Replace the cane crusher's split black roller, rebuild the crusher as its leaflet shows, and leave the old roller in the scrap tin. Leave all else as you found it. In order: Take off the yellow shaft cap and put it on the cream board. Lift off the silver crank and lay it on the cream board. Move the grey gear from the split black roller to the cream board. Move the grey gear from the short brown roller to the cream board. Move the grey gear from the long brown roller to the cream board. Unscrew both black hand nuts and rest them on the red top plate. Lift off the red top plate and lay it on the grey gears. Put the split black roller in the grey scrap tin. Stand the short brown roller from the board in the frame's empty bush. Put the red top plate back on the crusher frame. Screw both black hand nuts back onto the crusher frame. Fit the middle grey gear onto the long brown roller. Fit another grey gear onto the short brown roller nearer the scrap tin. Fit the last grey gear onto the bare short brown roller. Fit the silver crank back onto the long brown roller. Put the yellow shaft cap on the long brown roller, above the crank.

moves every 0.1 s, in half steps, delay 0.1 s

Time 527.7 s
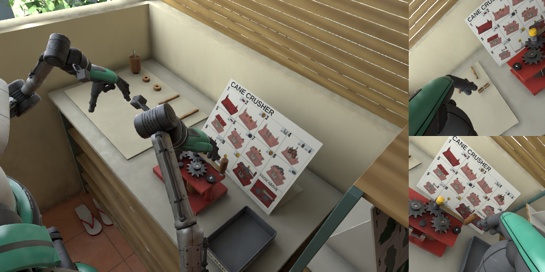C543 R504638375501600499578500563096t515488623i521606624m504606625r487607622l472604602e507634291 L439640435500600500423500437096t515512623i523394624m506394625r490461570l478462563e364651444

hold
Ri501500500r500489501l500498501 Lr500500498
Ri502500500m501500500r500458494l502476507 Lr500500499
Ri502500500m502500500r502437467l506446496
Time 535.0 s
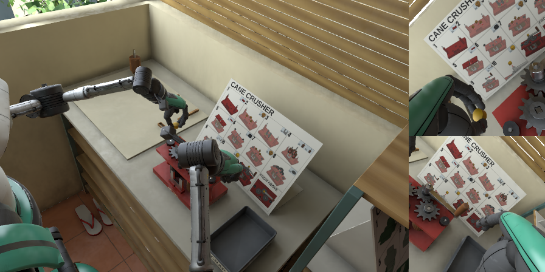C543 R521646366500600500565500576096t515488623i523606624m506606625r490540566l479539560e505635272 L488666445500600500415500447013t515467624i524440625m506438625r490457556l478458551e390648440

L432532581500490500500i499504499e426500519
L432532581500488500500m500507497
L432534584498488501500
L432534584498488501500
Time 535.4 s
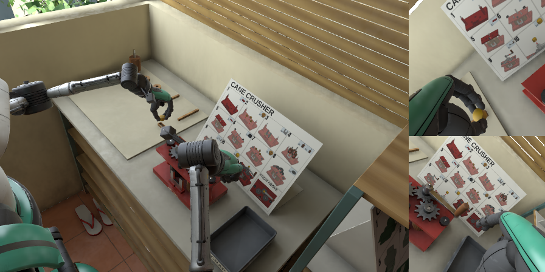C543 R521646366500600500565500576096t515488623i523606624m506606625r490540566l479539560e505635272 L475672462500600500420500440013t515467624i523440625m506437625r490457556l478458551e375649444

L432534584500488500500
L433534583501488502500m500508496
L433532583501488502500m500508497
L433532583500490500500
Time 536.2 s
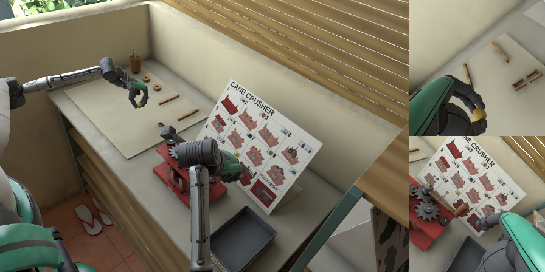C543 R521646366500600500565500576096t515488623i523606624m506606625r490540566l479539560e505635272 L447686496500600500430500428012t515466624i523440625m506437625r490457556l478458551e354648444

L431534582500488500500t500485495i499507498m500510496
L432532584502488499500t501484495
L437536577502490499500
L444544569503490501500
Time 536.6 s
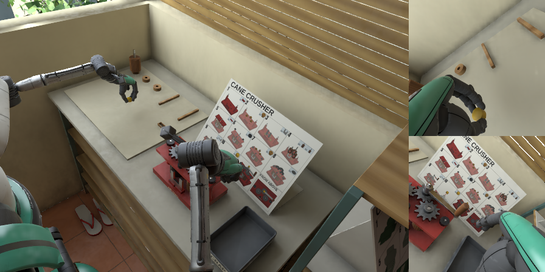C543 R521646366500600500565500576096t515488623i523606624m506606625r490540566l479539560e505635272 L434693513500600500436500423012t515466624i524440625m506438625r490457556l478458551e350647444

L459548551
L478546527500496500500
L493534508
hold
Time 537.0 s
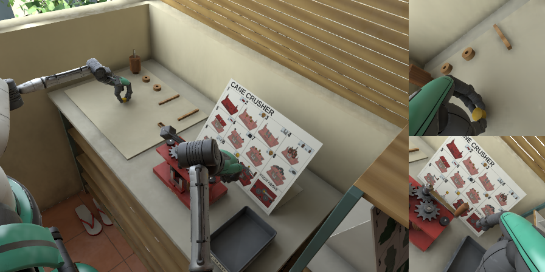C543 R521646366500600500565500576096t515488623i523606624m506606625r490540566l479539560e505635272 L426703522500600499439499420012t515466624i524440625m506438625r490457556l478458551e352649443

hold
hold
hold
L502502499
L502504499
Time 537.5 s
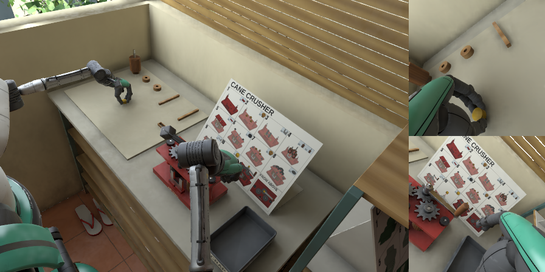C543 R521646366500600500565500576096t515488623i523606624m506606625r490540566l479539560e505635272 L426704522500600500439500420012t515466624i524440625m506438625r490457556l478458551e352650443

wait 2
Lt501492498i499504499m500505498
Lt501500500i500501500m500501500
Lt500501500i500499500m500499500
Lt500502500i500498500m500498500
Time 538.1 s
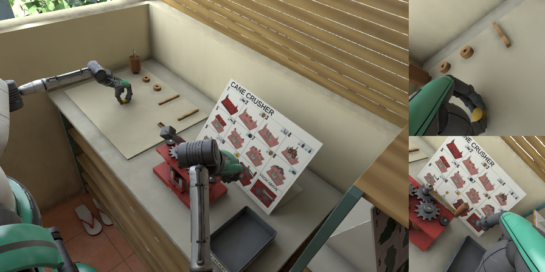C543 R521646366500600500565500576096t515488623i523606624m506606625r490540566l479539560e505635272 L427704522500600500440500420013t515467624i524440625m506437625r490457556l478458551e352650443

Lt500502500i500497500m500498500
Lt500503500i500497500m500497500
Lt500510500i500490500m500491500r500501504l500501503
Lt500512500i499488500m501490500r500501503
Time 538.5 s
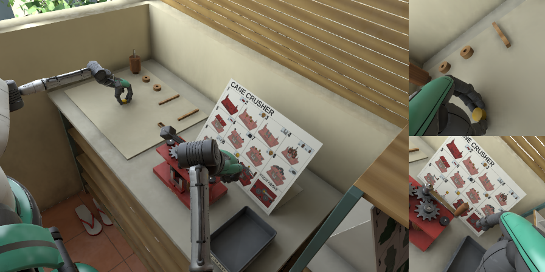C543 R521646366500600500565500576096t515488623i523606624m506606625r490540566l479539560e505635272 L427704522500600500440500420018t515469624i524437625m506434625r490457556l478458551e352650443

Lt500512500i499489500m501490500r500502506l500502506
Lt501508500i499492500r500500504
R499500498 L498490501t501502501i500495501r500499504l500500503
R500500496 L498470501t500497501i500497501m500498501r500500502l501500502
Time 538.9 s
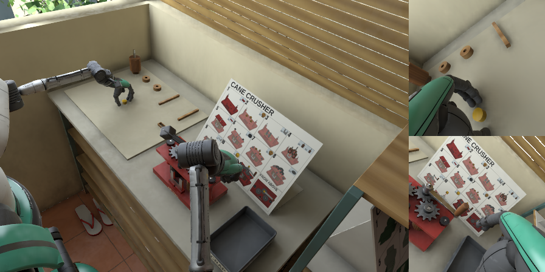C543 R521646366500600500565500576096t515488623i523606624m506606625r490540566l479539560e505635272 L427704522500600500439500420043t515482624i523425625m507424625r490459562l478461557e352650443

R499498494 L509446491i501502501m500502501r500500502
R500498491 L526432468500502500500i501505500m500505500r500501501
R499498489 L543436445r500501501l500500501e491480505
R500500487 L559450428501504502500i500503500r500501501
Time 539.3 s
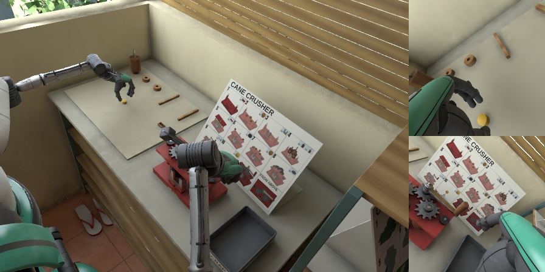C543 R520646365500600500565500576096t515488623i523606624m506606625r490540566l479539560e504635270 L431692516500600500439500421037t515479625i524427626m507427625r490459565l479461559e350646444

R500498487 L568464419
R500498484 L570468415501504502500
R500498484 L568468416500504500500r500500501
R499500480 L570468415500504500500
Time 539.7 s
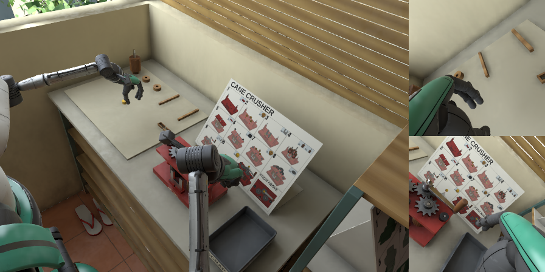C543 R521645362500600500565500576096t515488623i523606624m506606625r490540566l479539560e503634267 L445685500499600501437501422036t515479625i524428626m507427625r490459566l478461559e353647444

R499500480 L568468416500504500500
R499498478 L570466415500504500500
R499498478 L568468416499504503500e552502504
R498498476 L570468415499504503500
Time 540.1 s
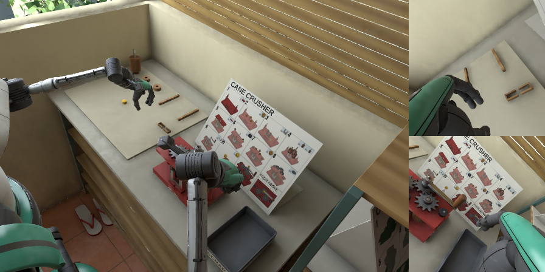C543 R520645357500600500565500576096t515488623i523606624m506606625r490540566l479539560e502633262 L459678483499600502435500424036t515479625i524428626m507428625r490459566l478461559e361649445

R499498473 L571466417500504500500
R499498473 L570466415500504500500
R497498474 L568468416500504500500
R498498476 L568468416501504502500
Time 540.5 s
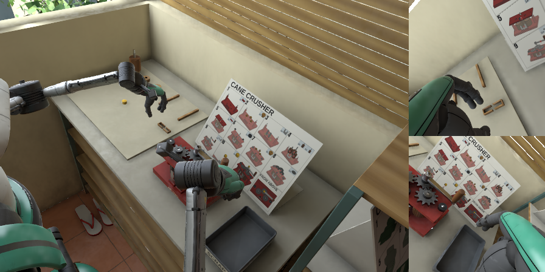C543 R520645353500600500565500576096t515488623i523606624m506606625r490540566l479539560e500632258 L471673468498600502433500425036t515479625i524428626m507427625r490459566l478461559e371649444

R500498475 L569468418
R499498473 L569466418501504502500e579486483
R499498473 L568466416e577482479
R499498473 L568466416502504499500e578480472
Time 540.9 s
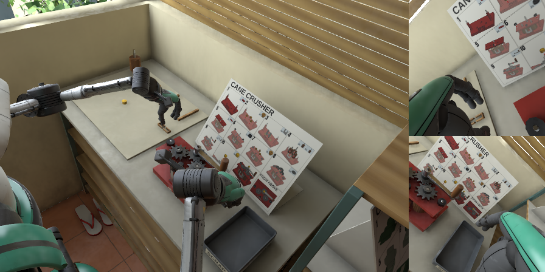C543 R520645348500600500565500576096t515488623i523606624m506606625r490540566l479539560e497630252 L485666451497600502431500427036t515479625i524428626m507427625r490459566l478461559e387648441

R498498476 L568468416502504499500e580482466
R499498478 L568468416e579478460
R500500479 L568468416500504500500e578474456
R500498479 L569462418500504500500
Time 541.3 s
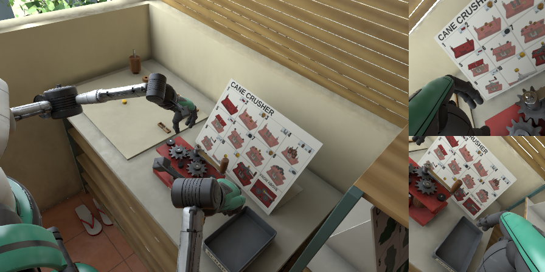C543 R520645343500600500565500576096t515488623i523606624m506606625r490540566l479539560e493627245 L501659432497600503430500429036t515479625i524428626m507428625r490459566l478461559e407643432

R499500480 L568464419500504500500
R498498483 L567462417
R499498485 L568460419502504499500
R500498487 L568460419e562442433
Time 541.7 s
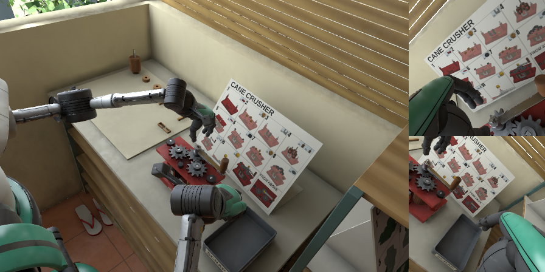C543 R519645339500600500565500576096t515488623i523606624m506606625r490540566l479539560e490625242 L513652417496600503428499430036t515479625i524428626m507428625r490459566l478461559e419637423

R501500488 L558490430502504499500e543442450
R499500489 L536538453e518466479
R498500492 L516570480e501492502
R499498494 L504570495e493502513
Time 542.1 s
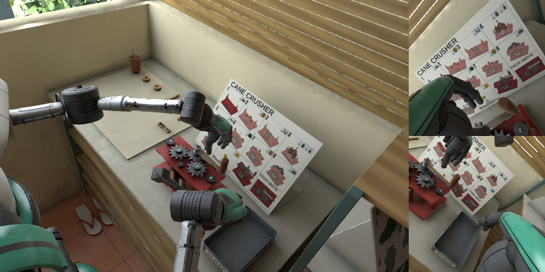C543 R519645336500600500565500576096t515488623i523606624m506606625r490540566l479539560e488622239 L523656404496600504427500432036t515479625i524428626m507428625r490459566l478461559e427628413

L499546503e495502512
hold
L499504498
hold
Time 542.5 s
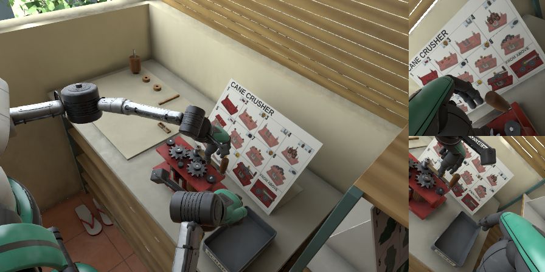C543 R519644336500600500565500576096t515488623i523606624m506606625r490540566l479539560e487622239 L523662404497600504427500432036t515479625i524428626m507428625r490459566l478461559e427628415

hold
L499516503
L500532504
L500540504501498502500
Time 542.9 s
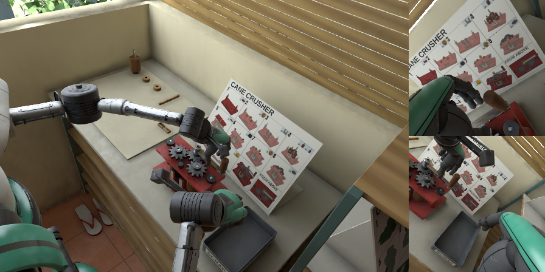C543 R519644336500600500565500576096t515488623i523606624m506606625r490540566l479539560e487622239 L523664404497600504427500432036t515479625i524428626m507428625r490459566l478461559e426628415

L502536504
L502524499
hold
hold
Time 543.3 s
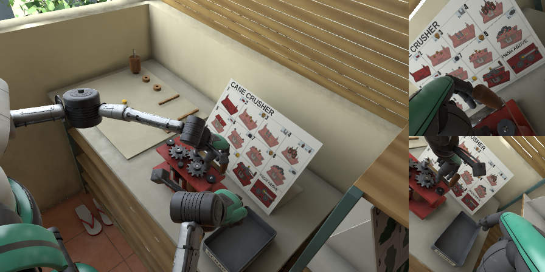C543 R520645336500600500565500576096t515488623i523606624m506606625r490540566l479539560e487622239 L524670405496600504427500431036t515479625i524428626m507428625r490459566l478461559e426632414

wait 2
Lt500496499i500504499m500502500
Lt500494499i500506499m500505500
Lt500495500i500505500
Lt500497500i500504500m500505500
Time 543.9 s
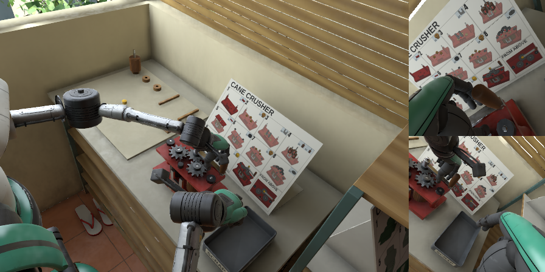C543 R519645336500600500565500576096t515488623i523606624m506606625r490540566l479539560e487622239 L524670405496600504427500431030t515475624i524432625m507430625r490459566l478461559e426632414

Lt500497500i500504500m500505500
Lt500496500i500505500m500505500
Li500504500m500505500
Lt500496500i500504500m500505500
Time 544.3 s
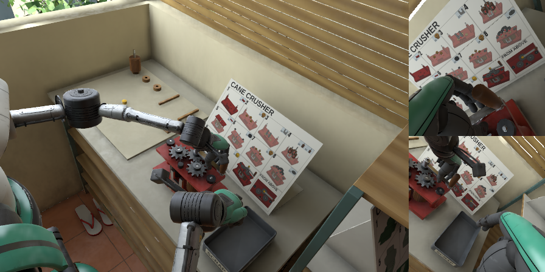C543 R519645336500600500565500576096t515488623i523606624m506606625r490540566l479539560e487622239 L524670405496600504427500431019t515471624i524437625m507436625r490459566l478461559e426632414

Lt500496500i500505500m500505500
Lt500498500m500505500
Lt500496499i499501499m500502499
L498500501t501486496i498504498m499505497r500500498l501500498
